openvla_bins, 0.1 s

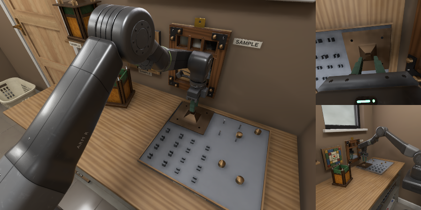R 169 8 759, 3 75 66, 52 -58 63, 33. Base. Camera 596, -3 -75 -66

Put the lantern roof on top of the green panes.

128 132 131 128 128 128 76 128 128 128
